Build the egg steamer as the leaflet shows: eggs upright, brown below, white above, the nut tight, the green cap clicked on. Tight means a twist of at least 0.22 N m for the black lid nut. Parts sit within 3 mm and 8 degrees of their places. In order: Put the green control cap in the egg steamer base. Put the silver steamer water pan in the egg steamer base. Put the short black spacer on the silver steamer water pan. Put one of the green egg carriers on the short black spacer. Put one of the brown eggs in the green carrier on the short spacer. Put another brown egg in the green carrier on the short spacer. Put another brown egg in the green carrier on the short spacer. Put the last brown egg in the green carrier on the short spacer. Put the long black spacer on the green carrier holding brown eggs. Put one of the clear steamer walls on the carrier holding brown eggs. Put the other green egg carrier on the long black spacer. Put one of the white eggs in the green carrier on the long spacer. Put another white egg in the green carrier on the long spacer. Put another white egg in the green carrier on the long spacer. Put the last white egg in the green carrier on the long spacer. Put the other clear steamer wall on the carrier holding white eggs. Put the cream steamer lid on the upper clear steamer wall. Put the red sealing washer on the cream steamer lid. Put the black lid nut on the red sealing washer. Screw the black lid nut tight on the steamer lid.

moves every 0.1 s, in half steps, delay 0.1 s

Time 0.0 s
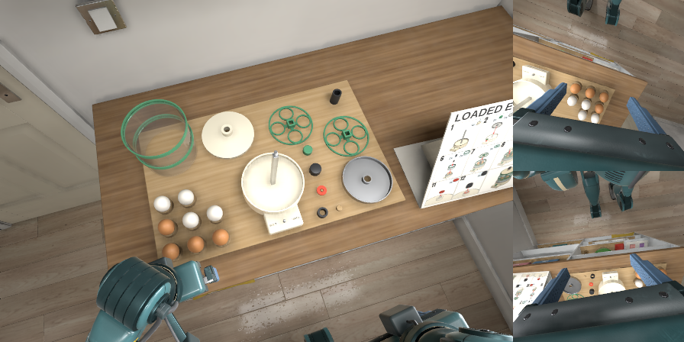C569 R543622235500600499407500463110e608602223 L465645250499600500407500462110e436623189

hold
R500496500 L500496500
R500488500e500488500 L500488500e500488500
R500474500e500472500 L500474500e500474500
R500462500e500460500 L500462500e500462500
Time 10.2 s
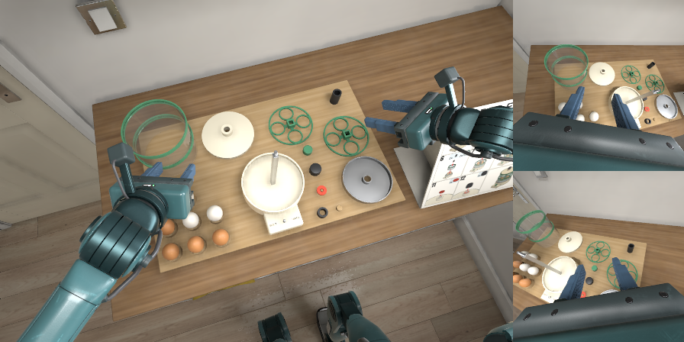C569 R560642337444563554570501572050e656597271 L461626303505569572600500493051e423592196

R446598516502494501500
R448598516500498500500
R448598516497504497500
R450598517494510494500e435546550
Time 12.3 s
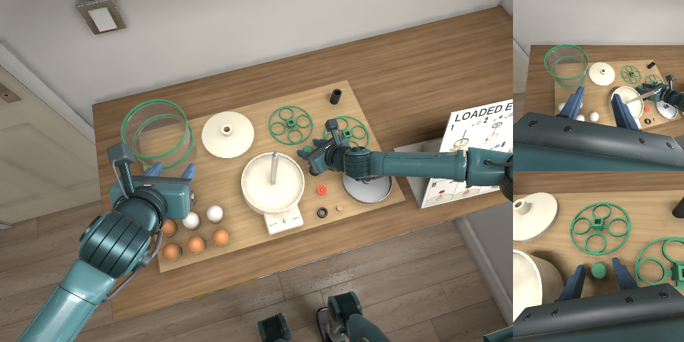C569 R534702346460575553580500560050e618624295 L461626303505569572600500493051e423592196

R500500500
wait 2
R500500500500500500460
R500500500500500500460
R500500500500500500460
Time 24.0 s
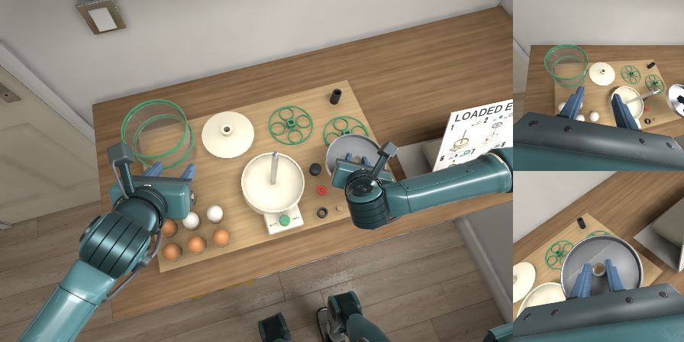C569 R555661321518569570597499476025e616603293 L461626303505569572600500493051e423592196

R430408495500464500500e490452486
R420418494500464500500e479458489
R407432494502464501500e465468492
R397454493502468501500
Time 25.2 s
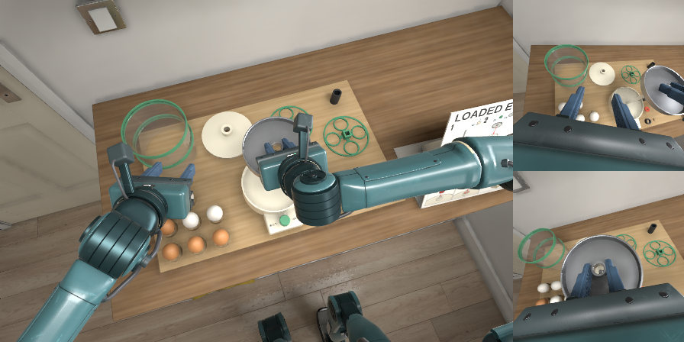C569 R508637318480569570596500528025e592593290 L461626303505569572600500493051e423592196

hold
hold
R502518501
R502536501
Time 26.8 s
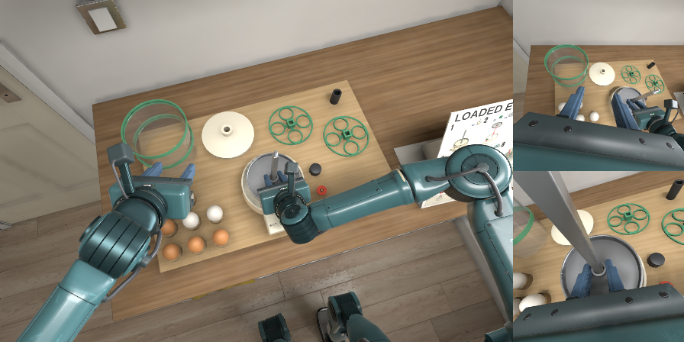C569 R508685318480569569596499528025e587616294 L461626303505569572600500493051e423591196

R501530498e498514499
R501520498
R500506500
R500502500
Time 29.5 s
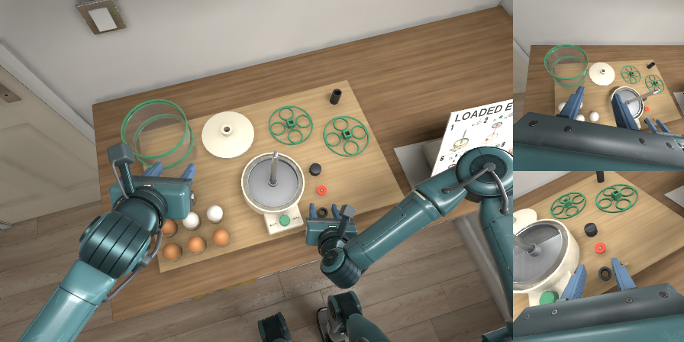C569 R542693299504569573600499496046e596623296 L461626303505569572600500493051e423592196

hold
hold
hold
hold
R500520500500502500500
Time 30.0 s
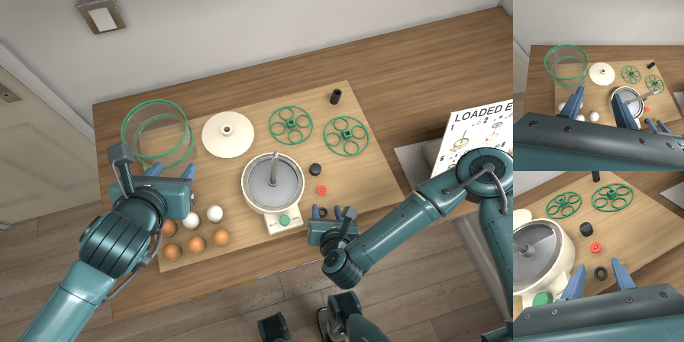C569 R543694299505569573600499494046e597624296 L461626303505569572600500493051e423592196

R500540500
R500542500
R500530500
R499516497
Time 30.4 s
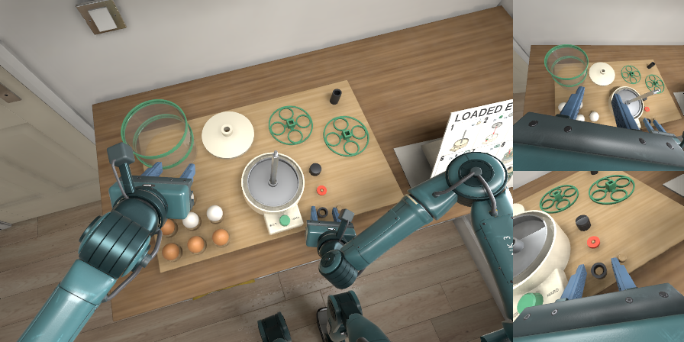C569 R543700299506568573600499493046e596628296 L461626303505569572600500493051e423592196

hold
R500500500
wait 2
R500500500499500502460
R500500500500500500460
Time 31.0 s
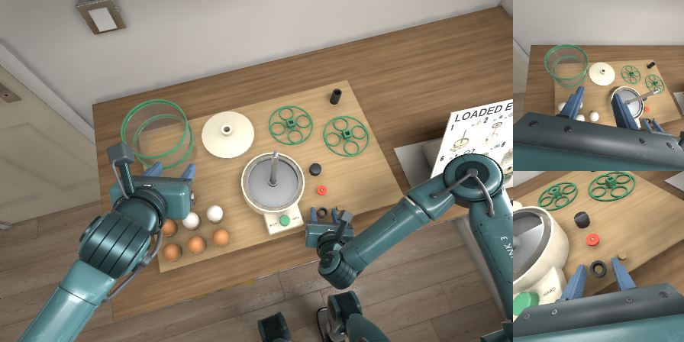C569 R543702299506569573600499493046e595629296 L461626303505569572600500493051e423592196

R500500500500500500460
hold
hold
hold
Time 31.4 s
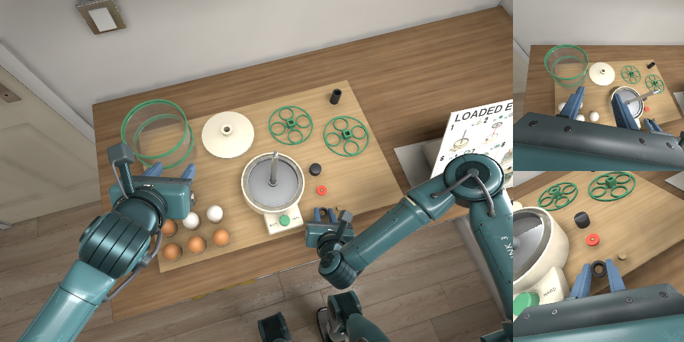C569 R543702299505569573600499493027e595629296 L461626303505569572600500493051e423592196

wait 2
R499474502
R495442503500498500500
R484414509500494500500e511440504
R471402516500488500500e509428499
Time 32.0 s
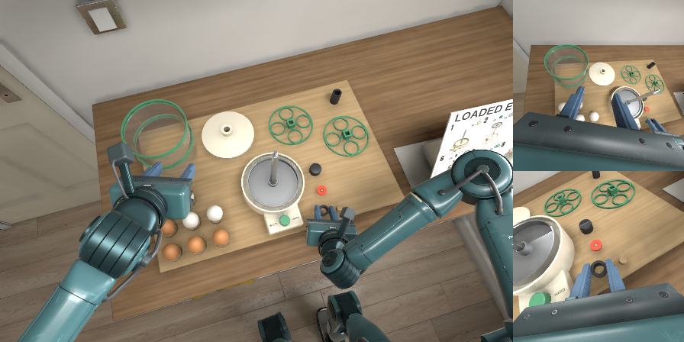C569 R542694299504569572600499495027e597626296 L461626303505569572600500493051e423593196

R461398521500484500500e511428498 Le500498500
R457400521498482499500e511434493
R455394527500482500500
R456398525500482500500
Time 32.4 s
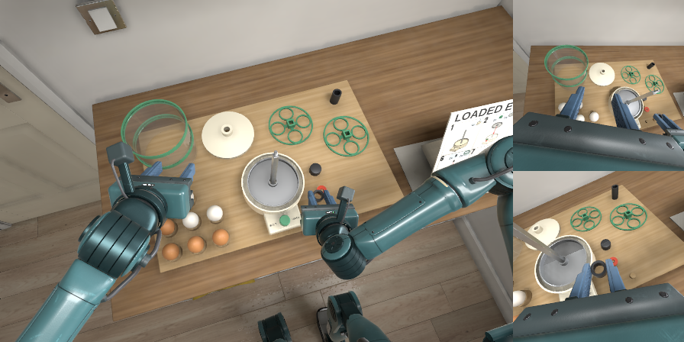C569 R534672304496569572600499506027e599611296 L461626303505569572600500493051e423592196

R454396524500482500500
R454398524502482501500
R451402526502482501500
R445410530500482500500e492460487
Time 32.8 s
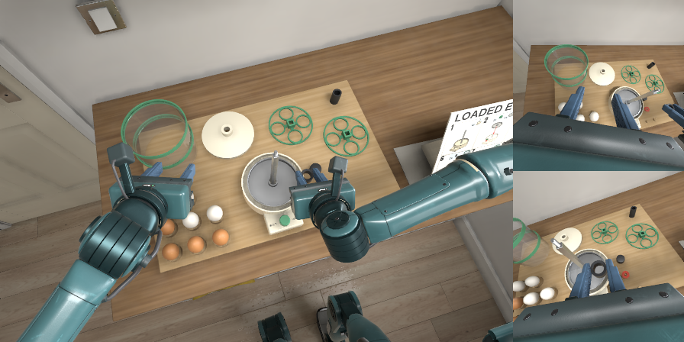C569 R524651309487569571598499519027e601600293 L461626303505569572600500493051e423592196

R438430534500486500500
R435454535500490500500
R448478529
R466494520501498503500
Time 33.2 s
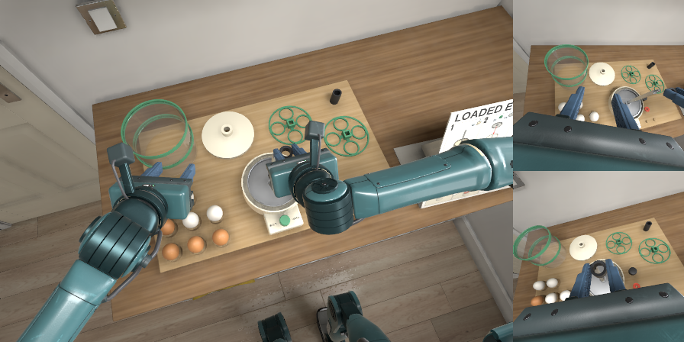C569 R511638316481569569596499528027e596594291 L461626303505569572600500493051e423592196

R482500511
hold
hold
hold
hold
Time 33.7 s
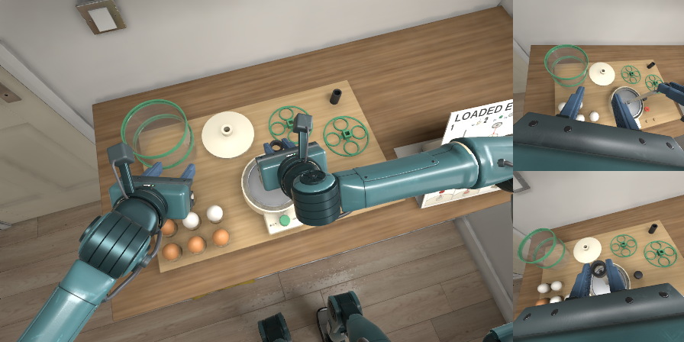C569 R508637318480569570596500528027e593595291 L461626303505569572600500493051e423592196

R500524500
R500546500501500498500
R500548500
R500534500
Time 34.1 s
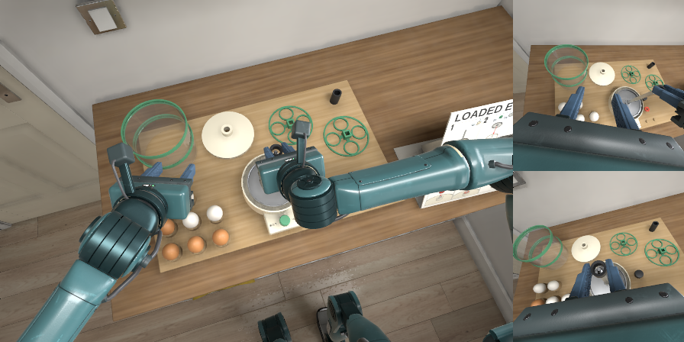C569 R508644318480569570596499528027e592597291 L461626303505569572600500493051e423592196

R501518498
hold
R500500500
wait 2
R500524500
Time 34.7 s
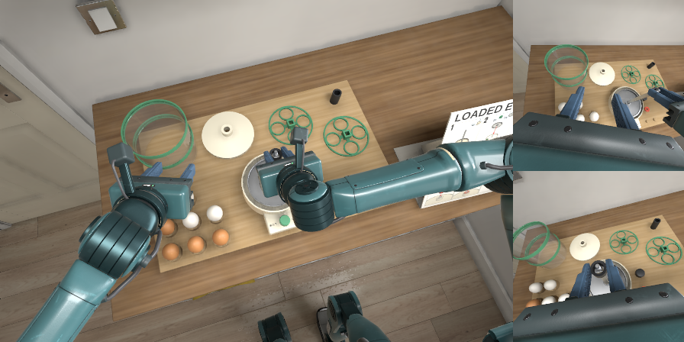C569 R508647318480569570596499528027e592599292 L461626303505569572600500493051e423592196

R500550500
R500574500
R499586502e491538508
R500594500e489542507
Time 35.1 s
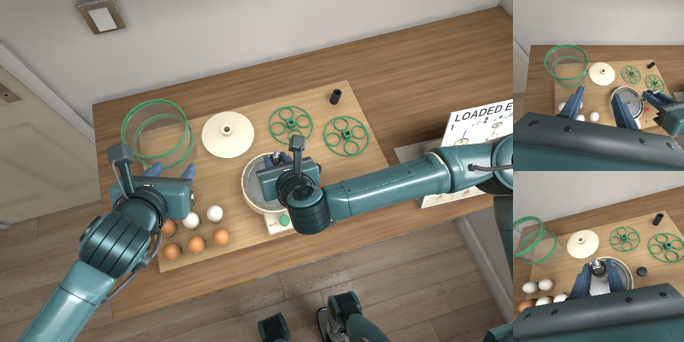C569 R508656318480569570596499528027e591604293 L461626303505569572600500493051e423592196

R500592500e485548506
R500588500e488548504
R500580500
R501564498
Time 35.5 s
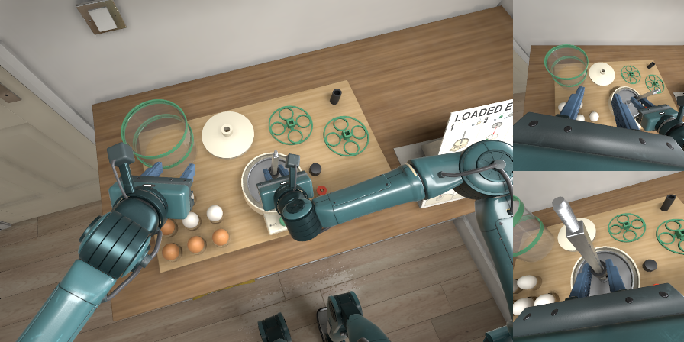C569 R508675318480569570596499528027e588613294 L461626303505569572600500493051e423592196

R501544498
R500530500
R500520500
R500510500
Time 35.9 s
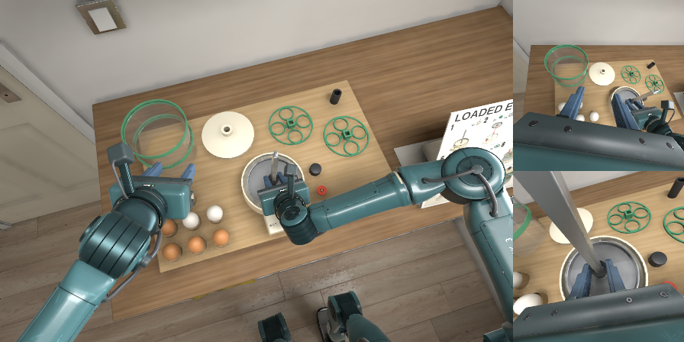C569 R508686318480569570596499528027e587620294 L461626303505569572600500493051e423592196

hold
hold
R500504500498500499519
hold
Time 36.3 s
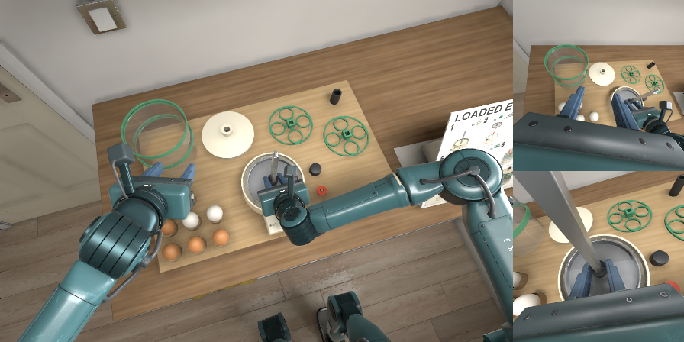C569 R508687318480568570596499528027e587621294 L461626303505569572600500493051e423592196

hold
hold
hold
hold
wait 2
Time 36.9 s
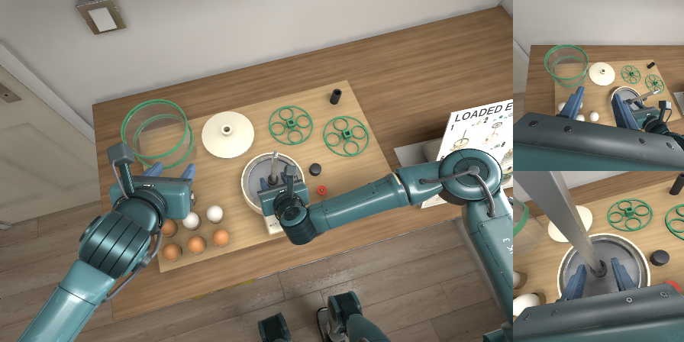C569 R508687318480569570596499528046e587621294 L461626303505569572600500493051e423592196

R506480483
R514458465
R529440451494500498500e527454503
R547440455489500496500
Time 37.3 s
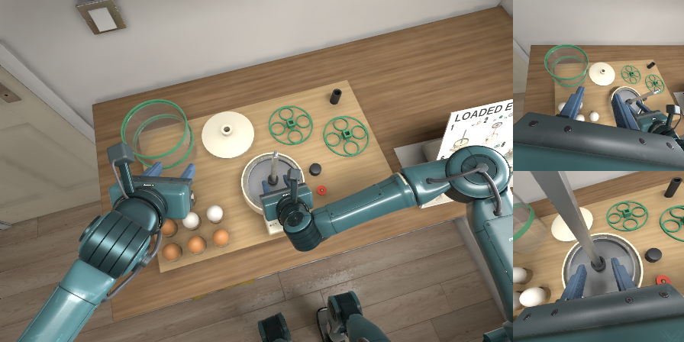C569 R510681313480569569596499529046e588618295 L461626303505569572600500493051e423592196

R566464493485500495500
R576498536487500496500
R567522571488500498500
R548534588492500497500e561510501
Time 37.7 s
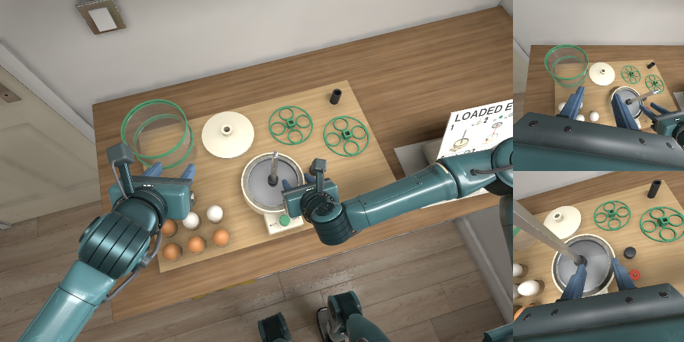C569 R524676314482576563596499529046e601612296 L461626303505569572600500493051e423592196

R524534599496500499500e527514501
R507534604e506522502
R496534606504498501500e489526502
R488532606508498503500
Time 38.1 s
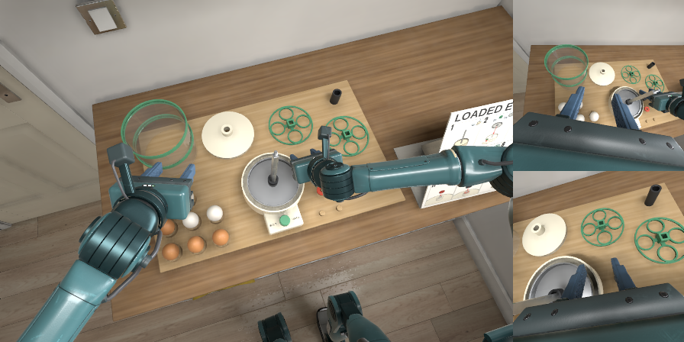C569 R528684335482578560596499529046e608616296 L461626303505569572600500493051e423592196

R483530606509500503500
R484528604513500504500
R486524597515498505500
R486520584517498506500
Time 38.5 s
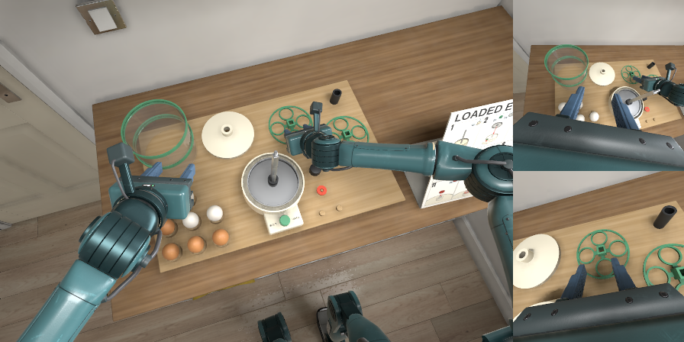C569 R525690357480573566596499530046e602623296 L461626303505569572600500493051e423592196

R488514561e465522497
R492512537
R495504520502500501500
hold
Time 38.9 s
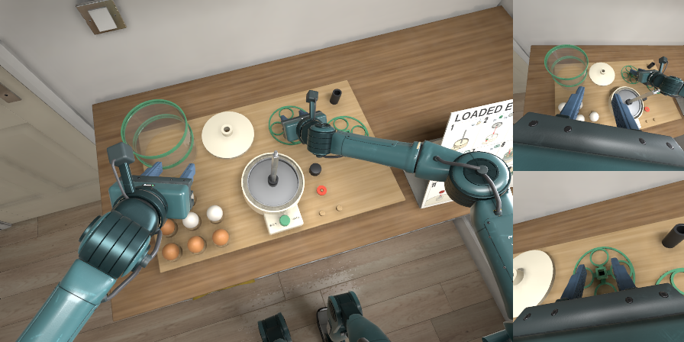C569 R523693369478568570595499530046e596628296 L461626303505569572600500493051e423592196

hold
hold
hold
R500520500
R501538498
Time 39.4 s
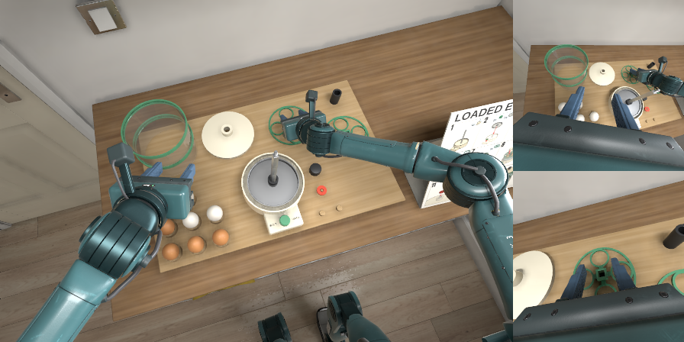C569 R523693369478568570595499530046e595628296 L461626303505569572600500493051e423592196

R499542497
R500528500
R500516500
hold
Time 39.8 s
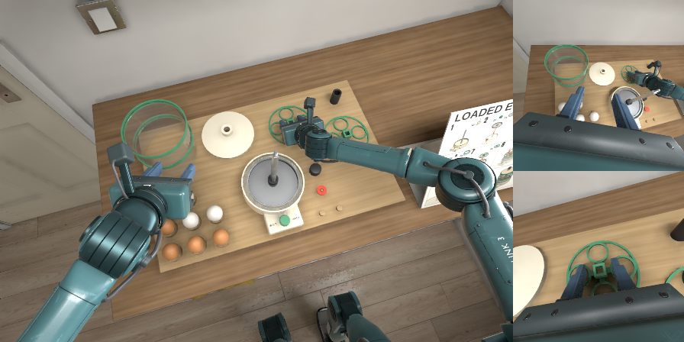C569 R523701369478568570595499530046e594633295 L461626303505569572600500493051e423592196

hold
hold
hold
R500500500500500500460
R500500500500500500460
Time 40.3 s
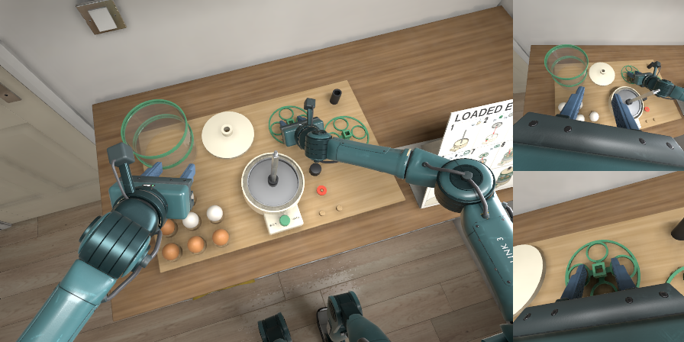C569 R523701369478568570595499530045e593633295 L461626303505569572600500493051e423592196

R500500500500500500460
hold
hold
hold
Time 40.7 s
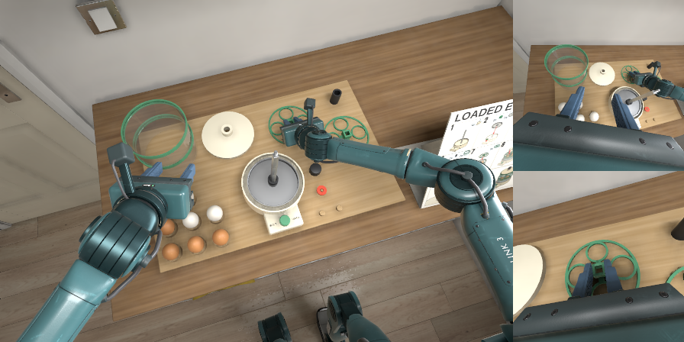C569 R523701369478568570595499530021e593633295 L461626303505569572600500493051e423592196

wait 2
R501474498500508500500
R502446494500516500500
R499418483500520500500
R495406471500518500500e503442505
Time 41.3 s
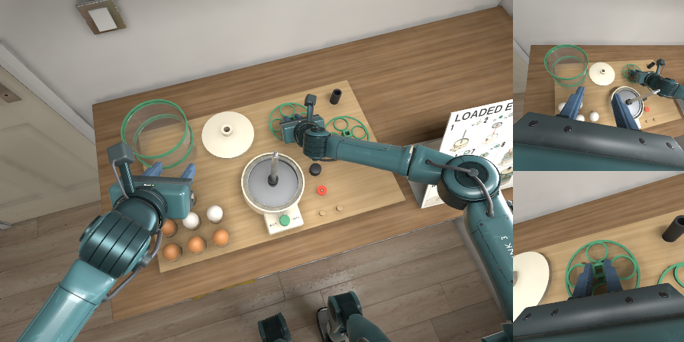C569 R523694368483568572597499523021e594631295 L461626303505569572600500493051e423592196

R491400463500516500500e499434502
R490400461500514500500
R488400460500512500500
R488400460500510500500
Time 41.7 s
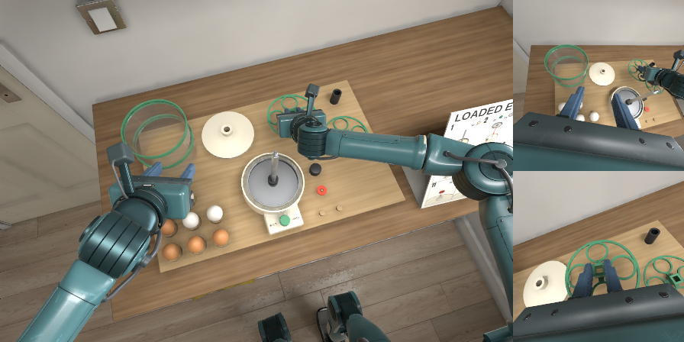C569 R521673361491567573599500512021e594618296 L461626303505569572600500493051e423592196

R488400460
R486400459
R486400459499498497500
R485402457499496497500e501442485
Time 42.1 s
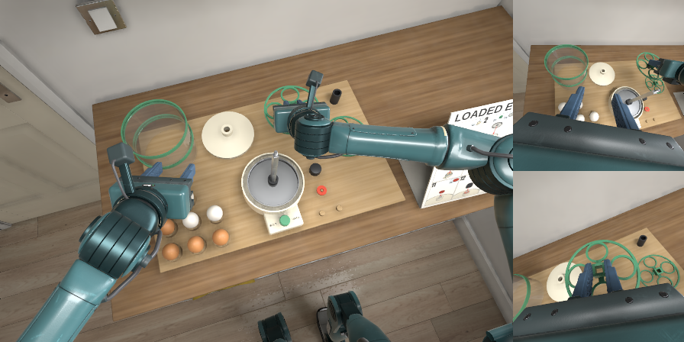C569 R519652352494567574600500509021e595607294 L461626303505569572600500493051e423592196

R482414447500492500500
R478430434500488500500
R473464417500486500500
R468492407500484500500
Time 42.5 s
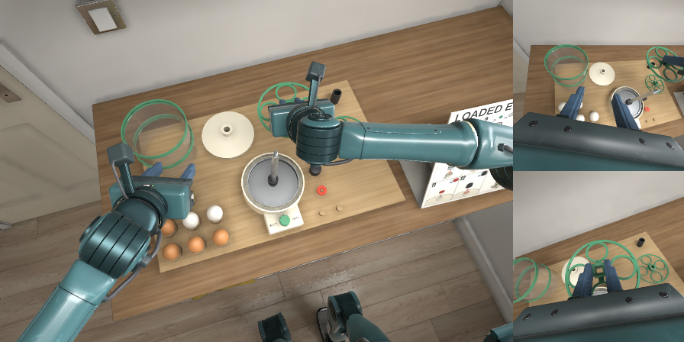C569 R515635340489567573599499516021e595596292 L461626303505569572600500493051e423592196

R467508409500482500500
R472510421500482500500
R479508442
R487504462498496499500
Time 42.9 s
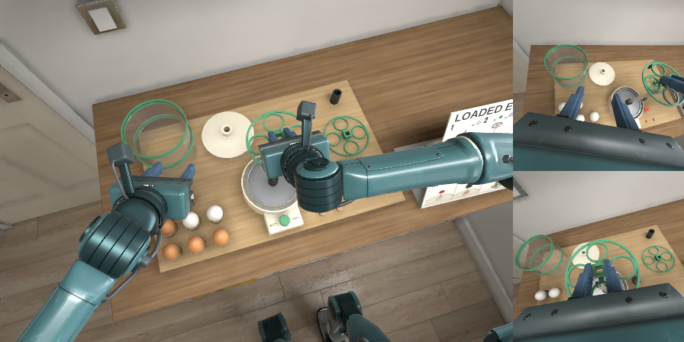C569 R509636322480567571596499528021e594594291 L461626303505569572600500493051e423592196

R494502481
hold
hold
hold
hold
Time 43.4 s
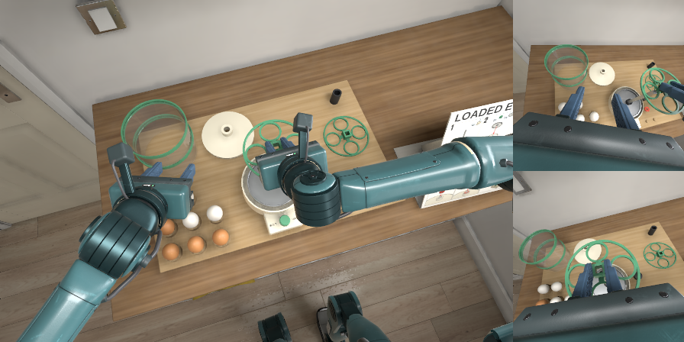C569 R508636318480568571596499528021e593594290 L461626303505569572600500493051e423592196

R499518502
R499538502
R500550500e496516505
R500552500
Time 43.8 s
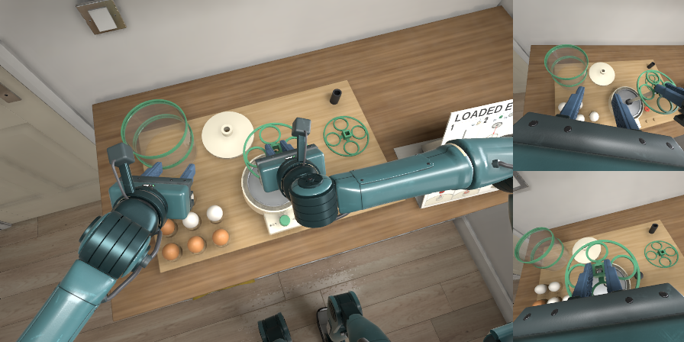C569 R508641319480568571596499528021e592596291 L461626303505569572600500493051e423592196

R500566500
R500582500
R500592500
R500594500
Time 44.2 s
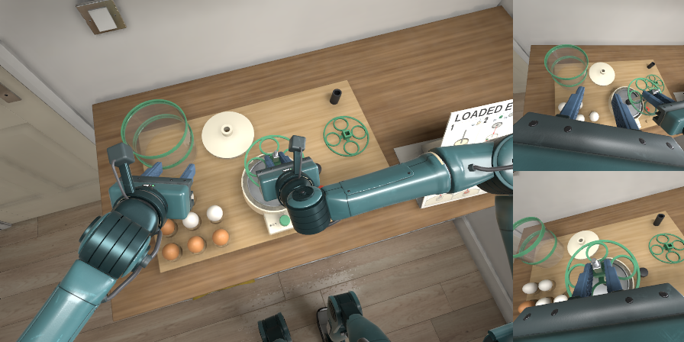C569 R508657318480568571596499528021e591602293 L461626303505569572600500493051e423592196

R500594500e487546506
R500588500e486542504
R500568500
R500550500
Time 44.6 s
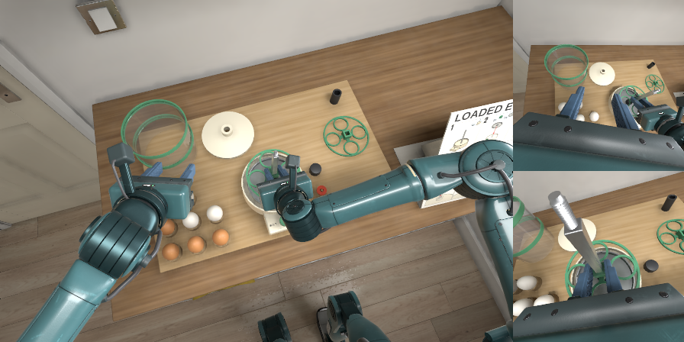C569 R508676318480568571596499528021e588612294 L461626303505569572600500493051e423592196

R500532500
R500522500
R500510500
R500504500
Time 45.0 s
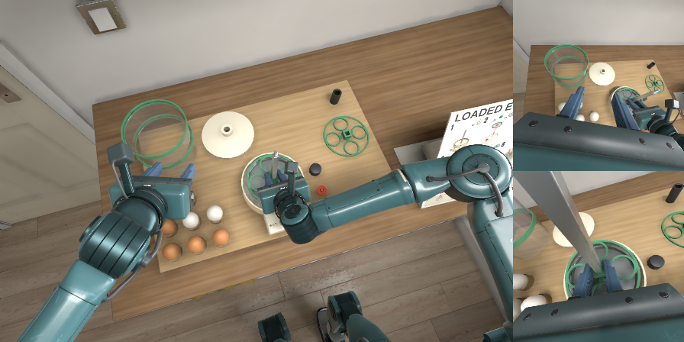C569 R508682318480568571596499528021e587617294 L461626303505569572600500493051e423592196

hold
hold
R500504500500500500523
hold
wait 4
